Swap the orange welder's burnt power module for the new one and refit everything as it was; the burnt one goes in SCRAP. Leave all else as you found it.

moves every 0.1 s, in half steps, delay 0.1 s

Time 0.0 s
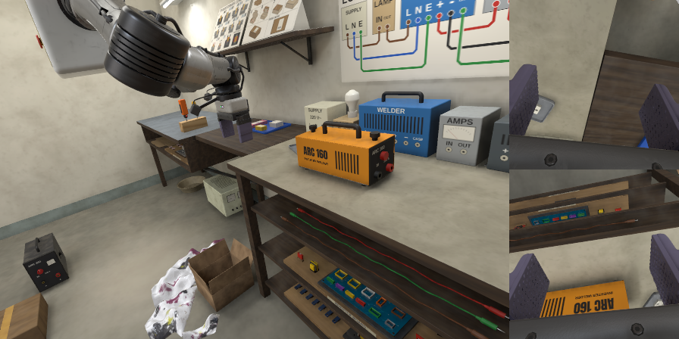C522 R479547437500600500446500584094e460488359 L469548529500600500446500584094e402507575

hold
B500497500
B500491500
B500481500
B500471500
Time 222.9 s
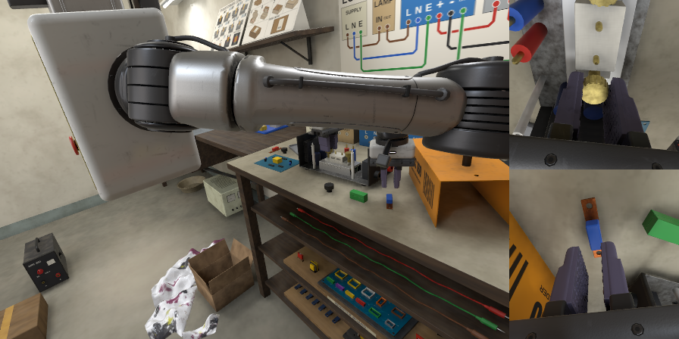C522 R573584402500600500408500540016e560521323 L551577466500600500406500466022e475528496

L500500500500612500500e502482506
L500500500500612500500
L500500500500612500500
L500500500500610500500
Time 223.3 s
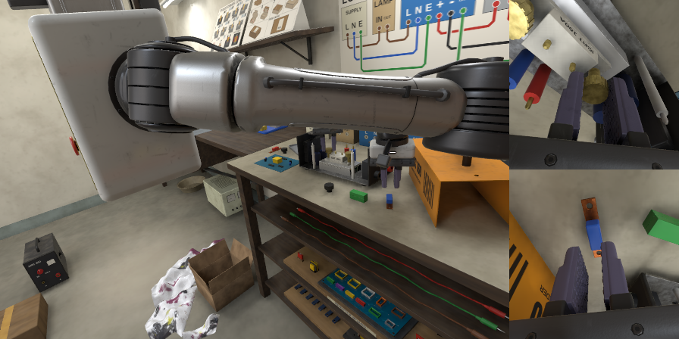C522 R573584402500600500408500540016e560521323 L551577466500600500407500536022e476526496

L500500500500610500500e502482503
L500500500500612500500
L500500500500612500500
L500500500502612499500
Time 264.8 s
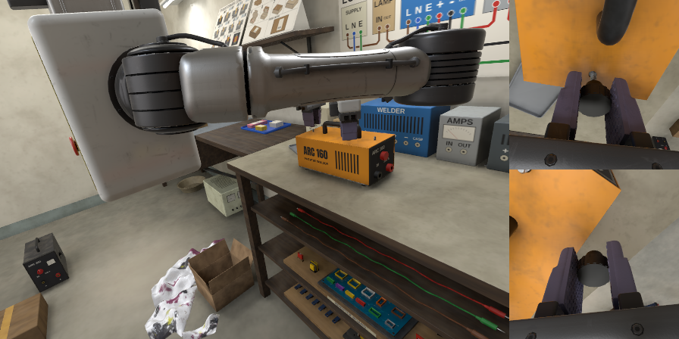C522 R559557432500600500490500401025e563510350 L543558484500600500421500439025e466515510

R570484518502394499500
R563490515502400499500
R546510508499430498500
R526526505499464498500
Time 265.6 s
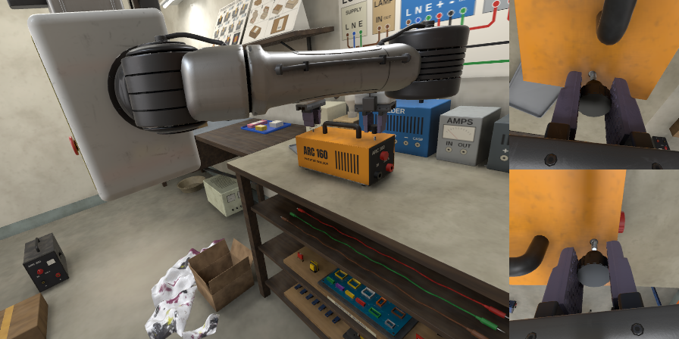C522 R578558436500600500573500432025e562509356 L543558484500600500421500439025e466515510

R499500498500500500500
hold
R500500500
R501504502 L501502502
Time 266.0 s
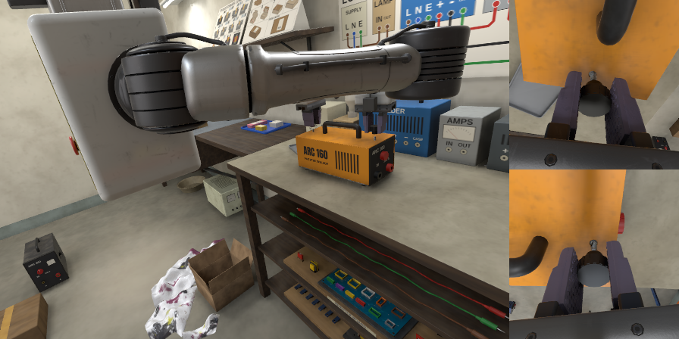C522 R578558436500600500574500432025e562509356 L543558484500600500421500439025e466515510

R498508501 L501508502
R498512501 L500510500
R500512500 L500510500
R500510500 L500510500
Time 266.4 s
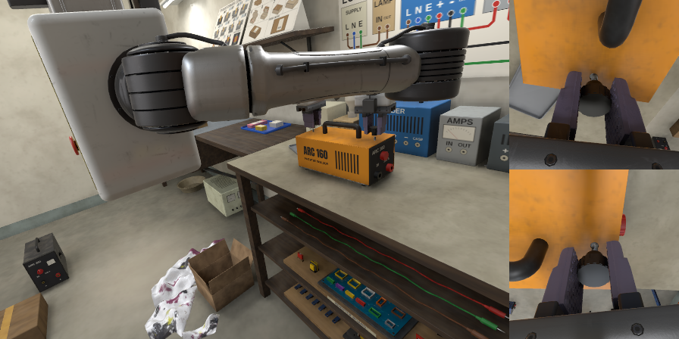C522 R578560436500600500574500432025e562510356 L543559484500600500421500439025e466515510

R500508500 L500510500
R500510500 L500510500
R500510500 L500510500
R500506500
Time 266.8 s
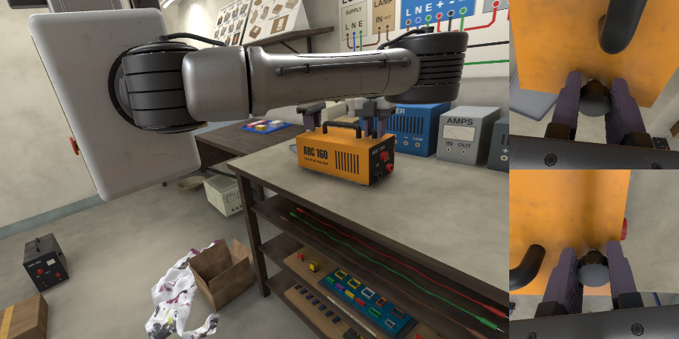C522 R578562436500600500574500432025e562511356 L543562484500600500421500439025e465517510

hold
hold
R500502500500548500500e500498500 L500502500500548500500
R500500500500596500500 L500500500500596500500
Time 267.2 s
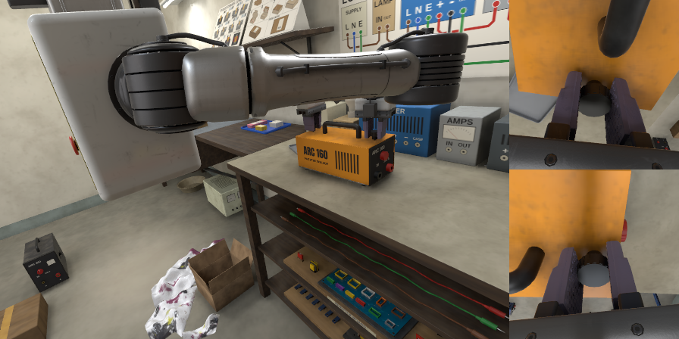C522 R578562436500600500571500430025e562511356 L543562484500600500419500442025e465517510

R500500500500616500500 L500500500500616500500
R500500500500616500500e500502500 L500500500500618500500e500488503
R500500500500618500500 L500500500500618500500
R500500500500620500500 L500500500500618500500
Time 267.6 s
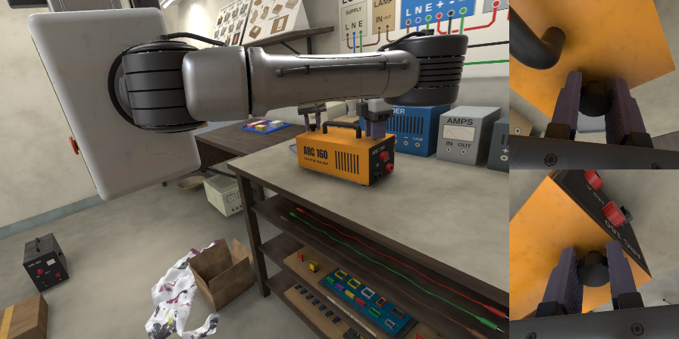C522 R578562436500600500485500401025e562511356 L543562484500600500405500532025e466514510

R500500500500618500500e500502500 L500500500500618500500
R500500500500618500500 L500500500500618500500e503490500
R500500500500618500500 L500500500500618500500
R500500500500618500500 L500500500500618500500
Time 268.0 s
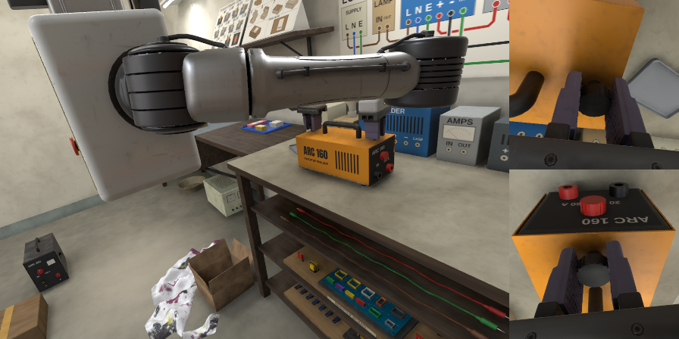C522 R578562436500600500415500447025e562512356 L543562484500600500463500593025e466513510

R500500500500618500500 L500500500500618500500e498494501
R500500500500618500500 L500500500500618500500
R500500500500618500500 L500500500500618500500
R500500500500618500500e500504500 L500500500500618500500e498490501
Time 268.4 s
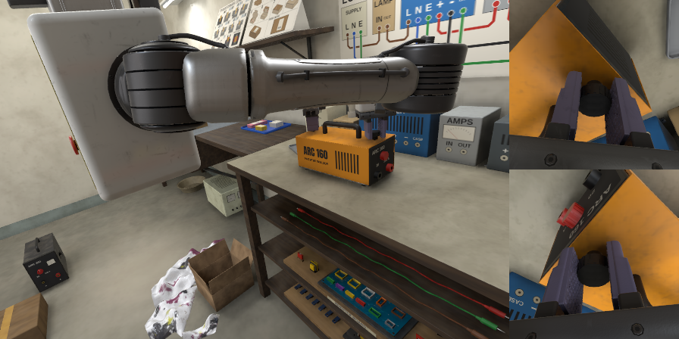C522 R578562436500600500405500530025e561514356 L543562484500600500546500589025e466512510

R500500500500618500500 L500500500500618500500
R500500500500618500500 L500500500500618500500
R500500500500618500500e499506498 L500500500502618499500
R500500500500618500500 L500500500502618499500
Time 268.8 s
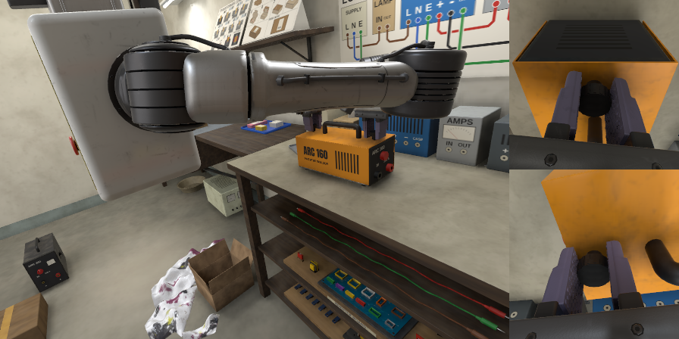C522 R578562436500600500460500592025e561515356 L543562484500600500597500523025e466511510

R500500500500618500500 L498500501500618500500e503490500
R500500500500612500511 L498500501500612500511
R500500500500570500500 L500500500502572499500
R500500500500528500500
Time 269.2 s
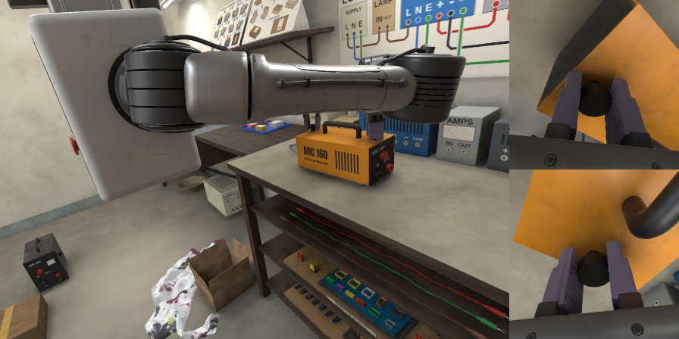C522 R578562436500600500531500595025e561517356 L543562484500600500588500452025e466510510

L500500500500504500500
hold
hold
R500500500500490500500 L500500500500492500500
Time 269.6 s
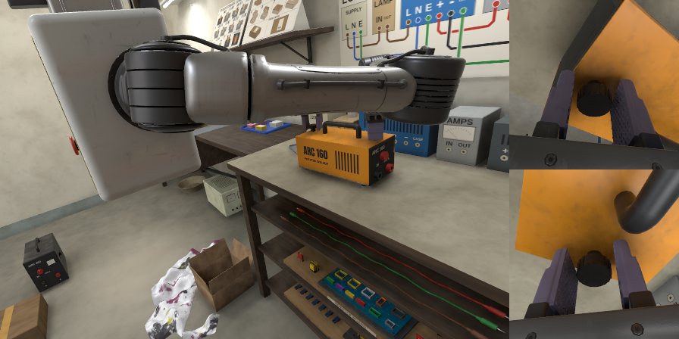C522 R578562436500600500534500594036e561517356 L543562484500600500587500450036e466510510

R500500500500450500500e502490499 L500500500500452500500
R500500500500408500500 L500500500500408500500
R500500500500388500500 L500500500500386500500
R500502500500384500500 L500500500500382500500e500502500
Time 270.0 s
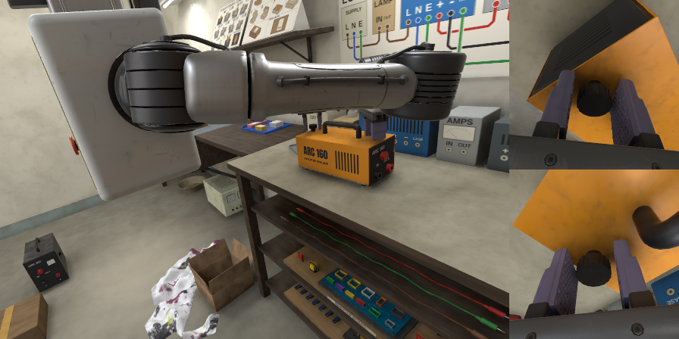C522 R578562436500600500490500599036e561516356 L543562484500600500600500492036e466510510

R500500500500380500500 L498500501500380500500
R500500500500382500500e502490499 L500500500500382500500
R500500500500382500500 L500500500500382500500
R500500500500382500500 L500500500500382500500e500502500
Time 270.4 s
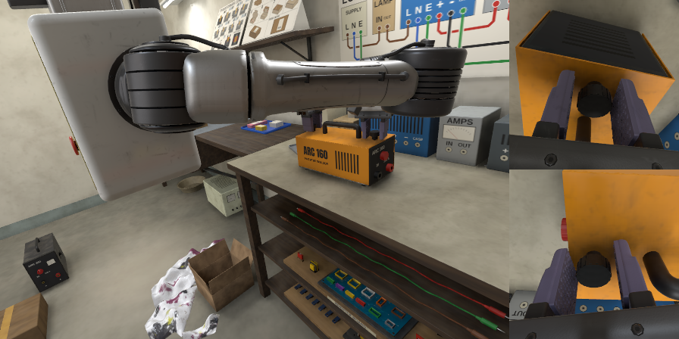C522 R578562436500600500412500548036e562514356 L543562484500600500562500578036e466512510

R500500500500380500500 L500502500500382500500
R500500500500382500500e502486499 L500500500500382500500
R500500500500382500500 L500500500500382500500
R500498500500382500500 L500500500500382500500e502504499
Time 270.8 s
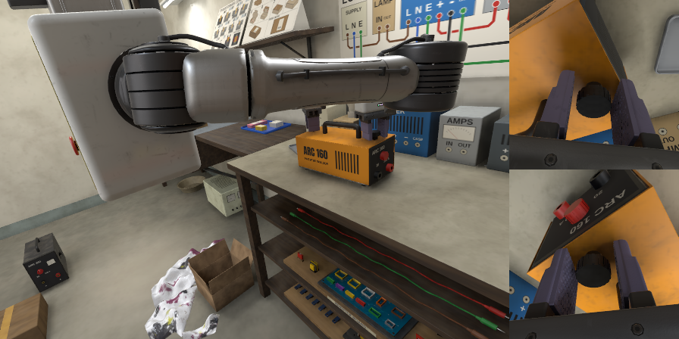C522 R578562436500600500407500464036e562512356 L543562484500600500481500598036e466513510

R500500500500382500500 L500500500500382500500
R500500500500382500500 L500500500500380500500
R500500500500382500500 L500500500500382500500e496506501
R500500500500382500500 L500500500499382498500
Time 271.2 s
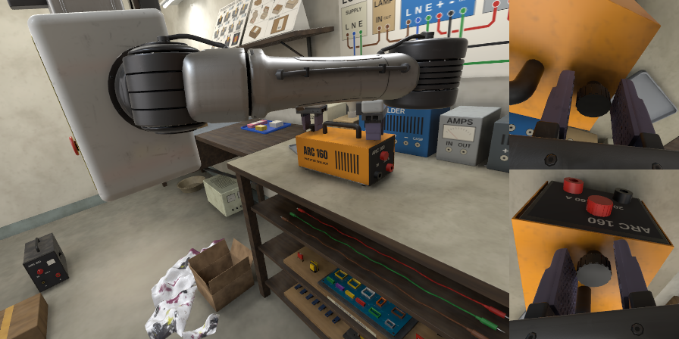C522 R578562436500600500467500406036e562512356 L543562484500600500413500549036e466514510

R500500500500382500500e500490497 L500500500499382498500
R500500500500388500464 L500502500500388500464
R500500500500428500500 L500500500500430500500
R500500500 L500500500500474500500
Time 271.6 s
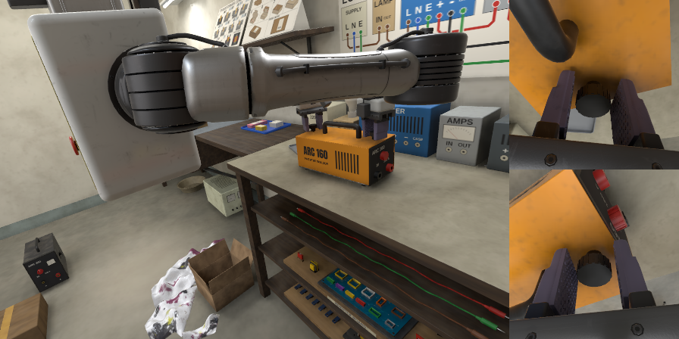C522 R578562436500600500538500408033e562511356 L543562484500600500402500479036e465516510

hold
L500500500
hold
L500500500500500500500
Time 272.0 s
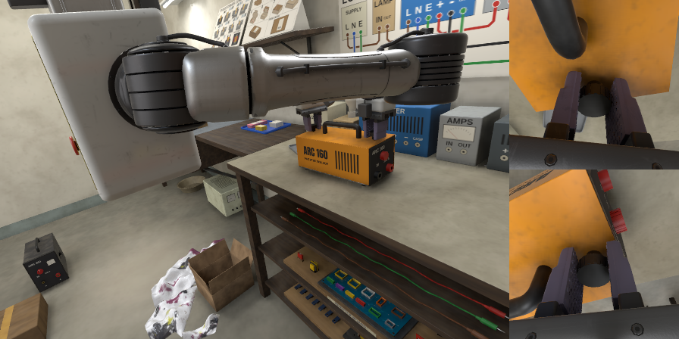C522 R578562436500600500539500408025e562511356 L543562484500600500403500477025e465516510

hold
R500500500500508500500 L500500500500508500500
R500500500500548500500 L500500500500548500500e501488502
R500500500500590500500 L500500500500590500500
R500500500500612500500 L500500500500614500500
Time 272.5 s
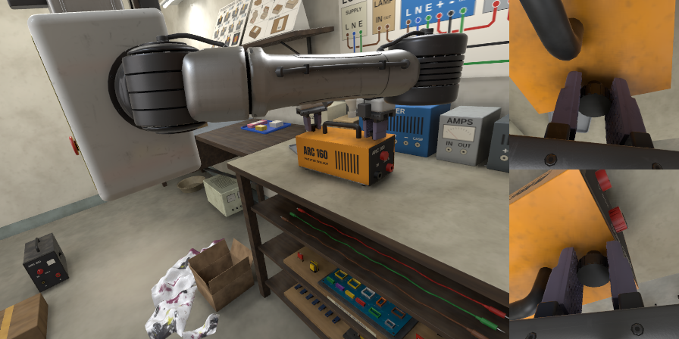C522 R578562436500600500517500402025e562511356 L543562484500600500400500500025e466515510

R500500500500618500500e500500500 L500500500500618500500
R500500500500620500500 L499500498500618500500
R500500500500618500500 L499500498500618500500e501486502
R500500500500618500500 L499500498500618500500
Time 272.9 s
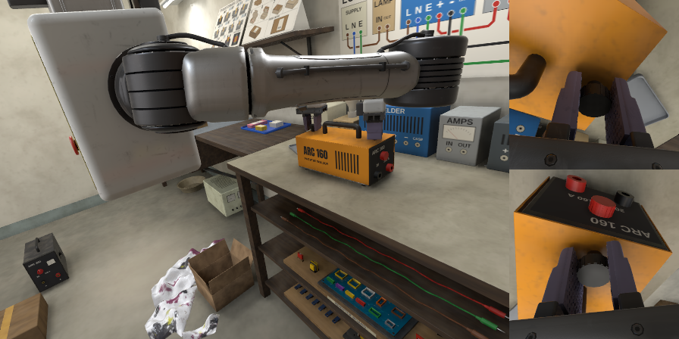C522 R578562436500600500437500422025e562512356 L543562484500600500434500575025e466513510

R500500500500618500500 L498500501500618500500
R500500500500618500500e500500500 L498500501502618499500
R500500500500618500500 L498500501502620499500
R500500500500618500500 L498500501500618500500
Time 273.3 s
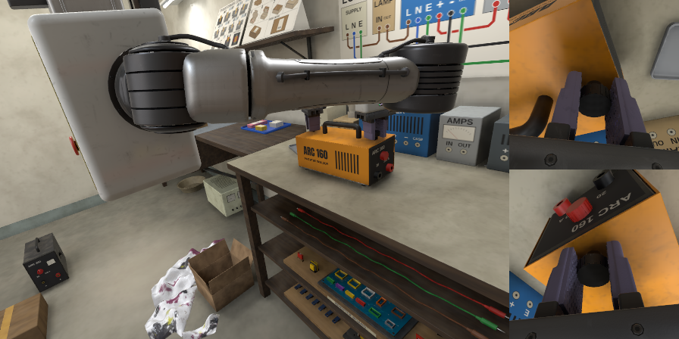C522 R578562436500600500400500497025e562513356 L543562484500600500515500599025e466512510

R500500500500618500500 L498500501500618500500e503490500
R500500500500620500500 L498500501502618499500
R500500500500618500500e500504503 L498500501502618499500
R500500500500618500500 L498500501500618500500
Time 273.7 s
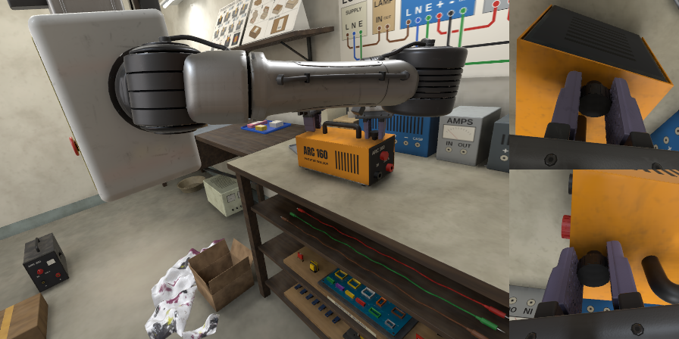C522 R578562436500600500425500566025e561515356 L543562484500600500578500562025e466511510

R500500500500618500500 L498500501500618500500
R500500500500618500500e500506500 L498500501502618499500e500494500
R500500500500618500500 L498500501502618499500
R500500500500618500500 L498500501500618500500
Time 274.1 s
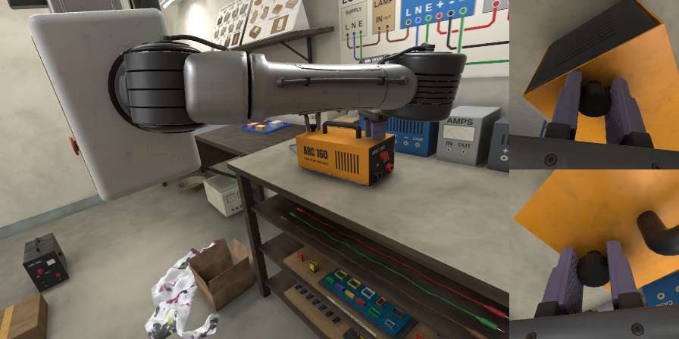C522 R578562436500600500512500599025e561517356 L543562484500600500595500470025e466510510

R500500500500610500511e498508501 L500500500500610500511
R500500500500572500500 L500500500502572499500
hold
R500500500500504500500 L500500500500504500500
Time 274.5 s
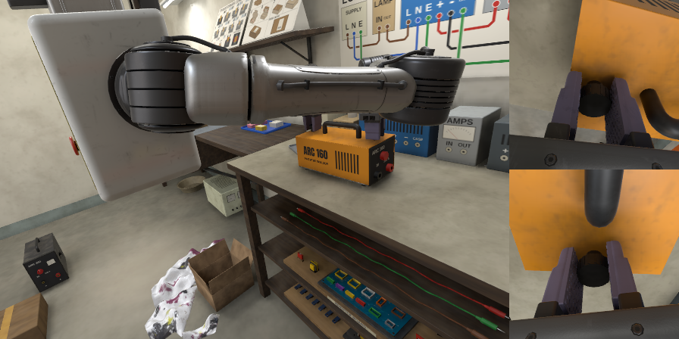C522 R578562436500600500569500573025e561518356 L543562484500600500559500419025e466510510

hold
hold
hold
hold
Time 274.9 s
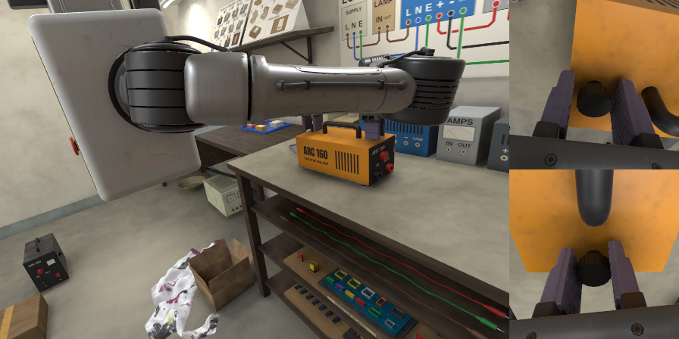C522 R578562436500600500569500572036e561518356 L543562484500600500559500419036e466510510

hold
hold
R500500500500452500500 L500500500500452500500e500498500
R500500500500404500500 L500500500500404500500
R500500500501384502500 L500500500500384500500
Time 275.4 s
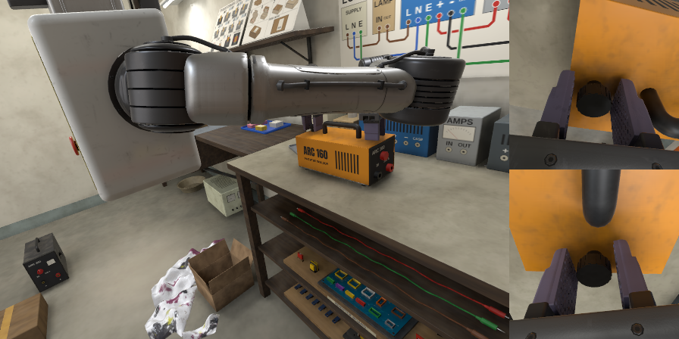C522 R578562436500600500550500586036e561517356 L543562484500600500576500435036e466510510

R500500500501384502500e502490499 L500500500500382500500e503500500
R500500500500382500500 L500500500500382500500
R500498500499382498500 L501498502500382500500
R498500501500382500500 L500500500500382500500
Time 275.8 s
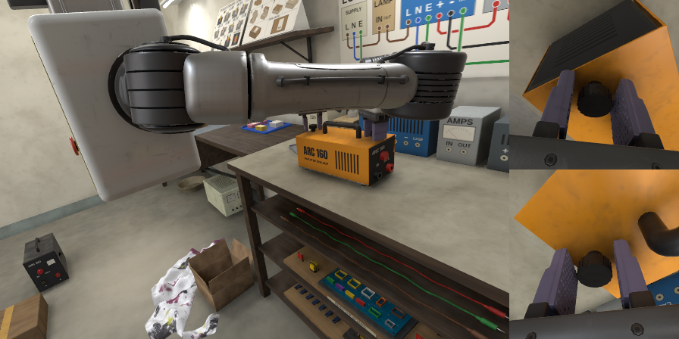C522 R578562436500600500468500595036e561516356 L543562484500600500599500515036e466511510

R498500501500382500500e502488499 L498500501500382500500e500500500
R500500500500382500500 L500500500500382500500
R502498499500382500500 L500500500500382500500
R502502499500382500500 L500500500500382500500
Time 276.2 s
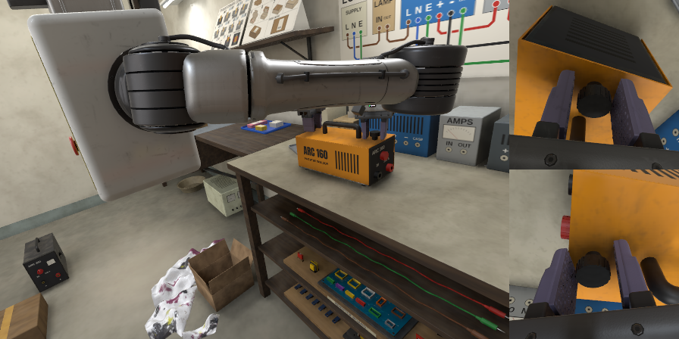C522 R578562436500600500412500547036e562514356 L543562484500600500562500579036e466511510

R500502500500382500500e501490502 L500500500500382500500e496504501
R500500500500382500500 L500500500500382500500
R500498500500382500500 L500500500500382500500
R500500500500382500500 L500502500500382500500e500504500
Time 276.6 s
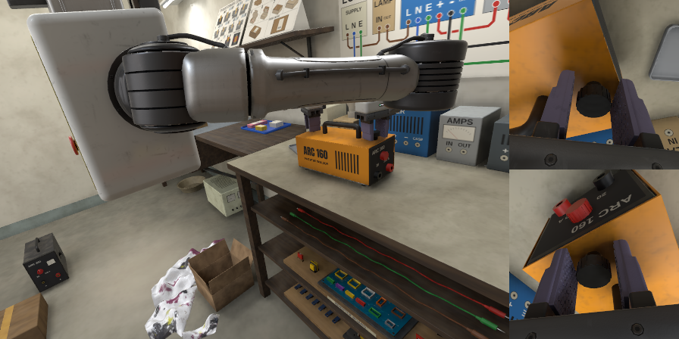C522 R578562436500600500411500454036e562513356 L543562484500600500470500596036e466513510

R500500500500382500500 L500500500500382500500
R500500500500382500500e501490502 L500500500500382500500
R500498500500382500500 L500500500500382500500
R500500500500382500500 L500500500500382500500
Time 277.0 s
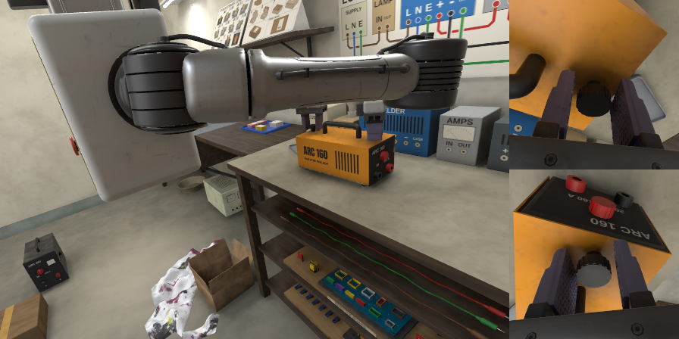C522 R578562436500600500477500403036e562511356 L543562484500600500408500540036e466515510

R500502500500390500464 L500500500500390500464e496506501
R498500501500430500500 L500500500500430500500
R498498501500472500500 L500500500502472499500
R500500500
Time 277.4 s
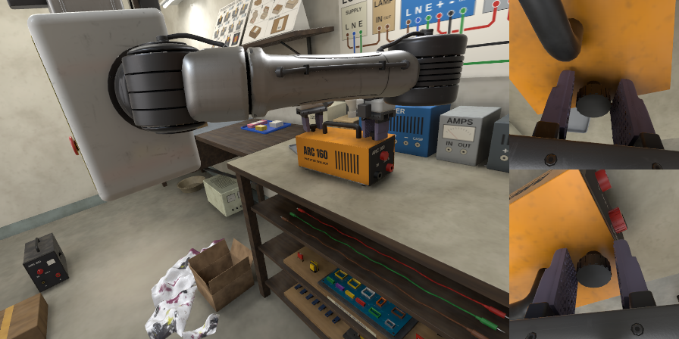C522 R578562436500600500539500408036e562511356 L543562484500600500403500477036e466516510

hold
hold
hold
hold
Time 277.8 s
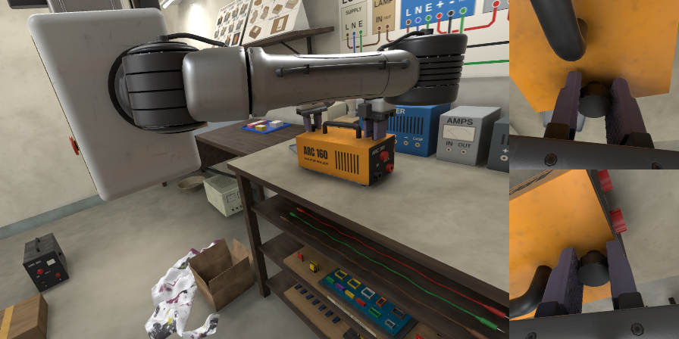C522 R578562436500600500540500408025e562511356 L543562484500600500403500477025e466516510

R500500500500508500500 L498500501498508501500
R500500500500548500500 L500500500500548500500
R500502500500592500500e500500500 L500500500500592500500
R500502500500614500500 L498500501500614500500
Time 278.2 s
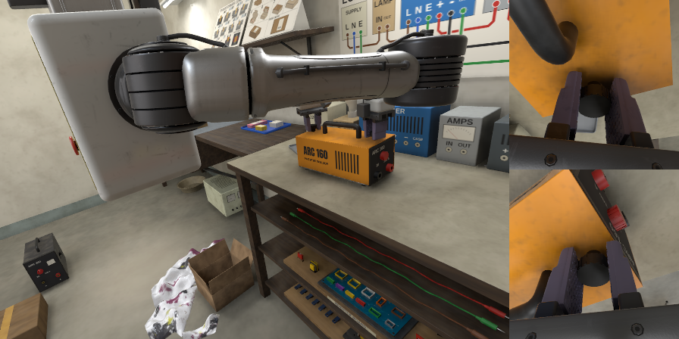C522 R578562436500600500518500402025e562511356 L543562484500600500400500500025e466515510

R500500500500618500500 L498500501500618500500e500488503
R500500500500618500500 L500500500500618500500
R500502500500618500500 L500500500500618500500
R500502500500618500500e500502500 L500500500500618500500
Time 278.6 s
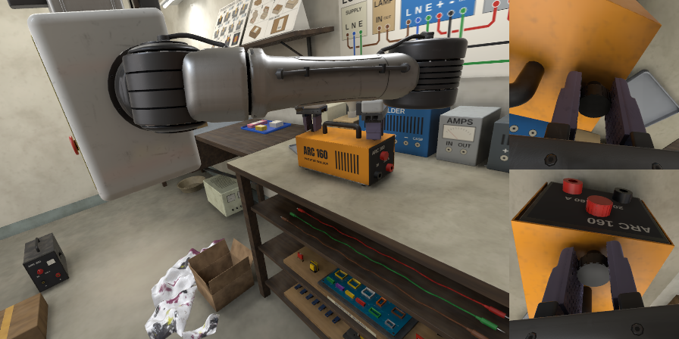C522 R578562436500600500429500429025e562513356 L543562484500600500443500582025e466514510

R500502500500618500500 L500500500500618500500
R500500500500618500500 L500500500500618500500e501486502
R500500500500618500500 L500500500500618500500
R500500500500618500500 L500500500500618500500
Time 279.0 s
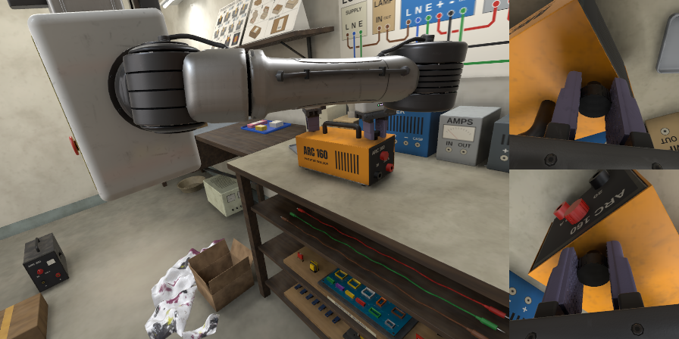C522 R578562436500600500400500508025e562514356 L543562484500600500525500597025e466512510

R500502500500618500500e499506498 L500500500500618500500
R500502500500618500500 L500500500500618500500
R500502500500618500500 L500500500502618499500
R500500500500618500500e500504500 L500500500502618499500e498492501
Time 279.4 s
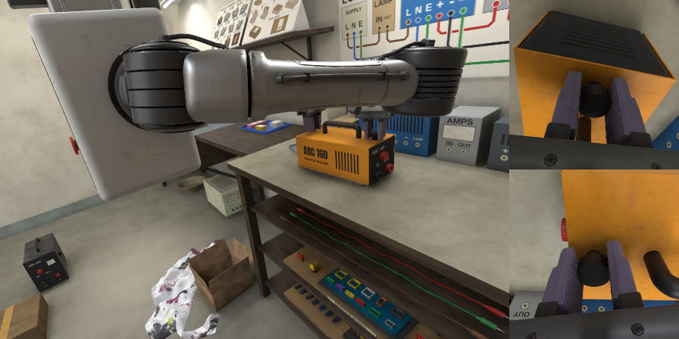C522 R578562436500600500441500581025e561515356 L543562484500600500590500544025e466511510

R500500500500618500500 L500500500500618500500
R500500500500618500500 L500500500502618499500
R500502500500618500500 L500500500502620499500e498494501
R500502500500618500500 L500500500502618499500
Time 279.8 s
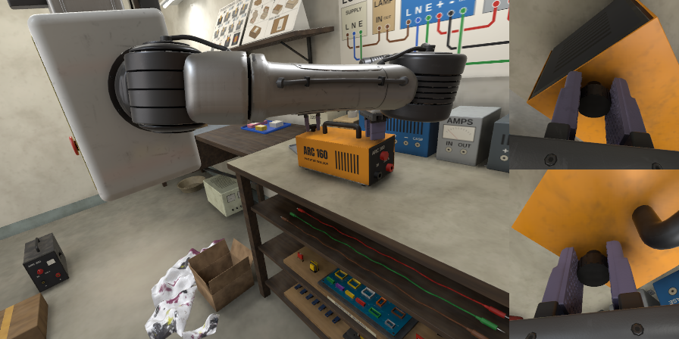C522 R578562436500600500523500597025e561517356 L543562484500600500592500460025e466510510

R500502500500612500511e500504503 L500500500502610499511
R500502500500572500500 L500500500500570500500
L500500500500528500500
hold
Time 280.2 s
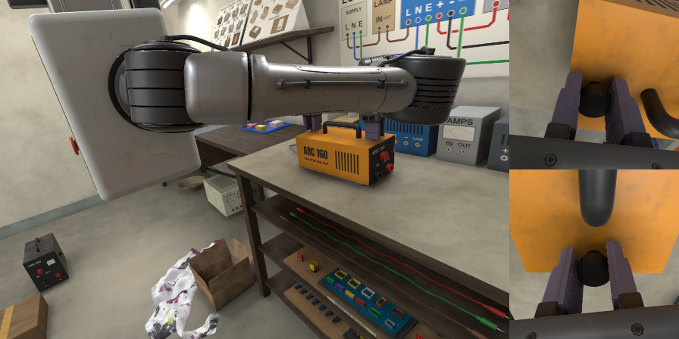C522 R578562436500600500569500572025e561517356 L543563484500600500559500419025e466510510

hold
hold
R500498500500492500500 L500500500500490500500
R500498500500452500500 L500500500500452500500
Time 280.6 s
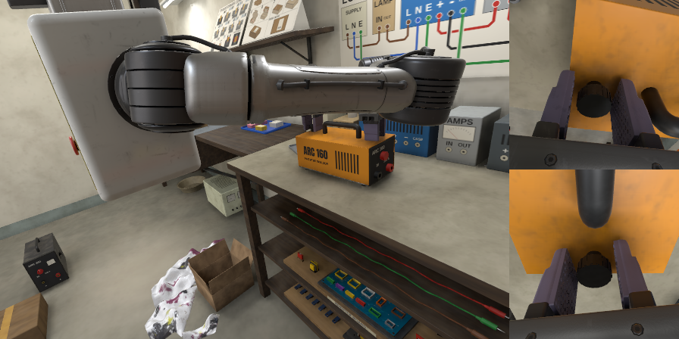C522 R578562436500600500568500574036e561518356 L543563484500600500561500421036e466510510

R500498500500408500500 L500500500500408500500e498498501
R500500500500386500500 L500500500500386500500
R500500500500384500500e502490499 L500498500500382500500
R500500500500382500500 L500500500500382500500
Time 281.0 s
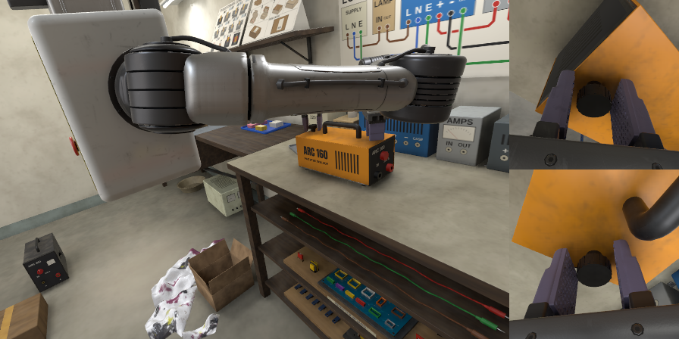C522 R578562436500600500500500600036e561516356 L543562484500600500599500483036e466510510

R500500500500382500500 L500500500500382500500
R500502500500382500500e501490502 L500500500500382500500e498504501
R500500500500382500500 L498500501500382500500
R500498500500382500500 L500500500500382500500e500500500
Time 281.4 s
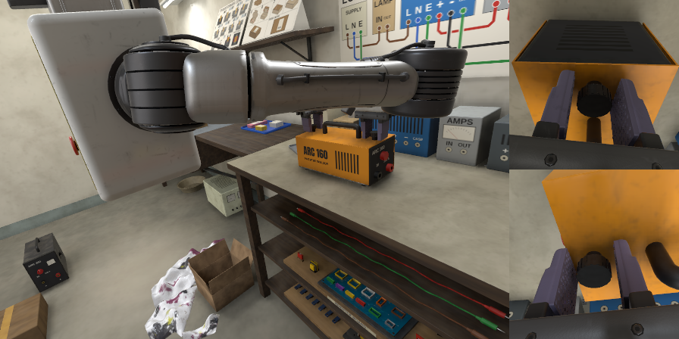C522 R578562436500600501424500565036e562514356 L543562484500600500577500564036e466511510

R500500500499382498500 L500500500500382500500
R500500500499382498500 L500500500500382500500
R500500500500382500500e501492502 L500502500500382500500e502504499
R500500500500382500500 L500502500500382500500
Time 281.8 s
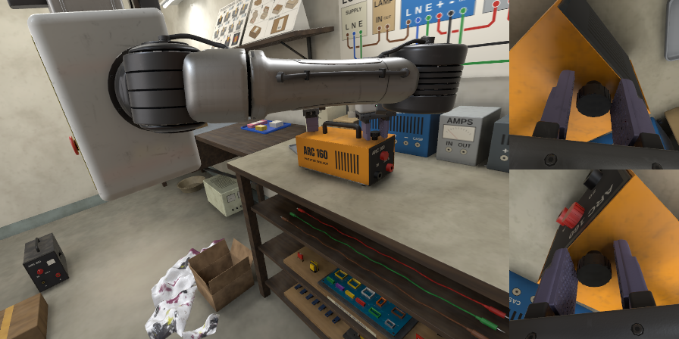C522 R578562436500600500400500495036e562514356 L543562484500600500513500599036e466512510

R500500500500382500500 L500498500500382500500
R500500500500382500500 L500500500500382500500
R500500500500382500500e501490502 L500500500499382498500e500504500
R500500500500382500500 L500500500499382498500
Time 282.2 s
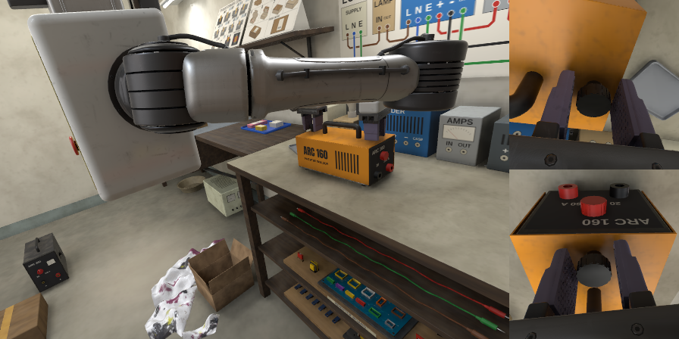C522 R578562436500600500447500415036e562512356 L543563484500600500425500566036e466514510

R500500500500382500500 L500500500500382500500
R500500500500382500500 L500500500500382500500
R500500500500390500464e500492500 L499500498500390500464e500504500
R500500500500430500500 L500500500500430500500
